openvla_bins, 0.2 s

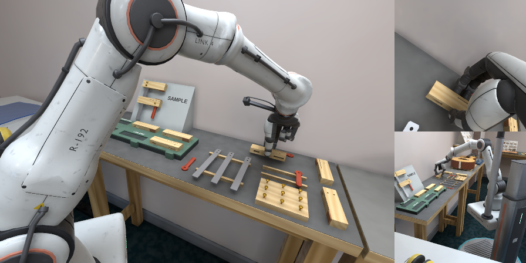R 276 70 735, -6 91 42, 45 -35 82, 28, tips 22 43 176, 34 92 177, 8 92 177, -14 59 81, -31 59 73. Base. Camera 392, 6 -91 -42

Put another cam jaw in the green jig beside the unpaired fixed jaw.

104 110 124 127 128 128 24 128 128 128 128 127 128 128 128 128 128 129 128 128 129 128 128 128 128
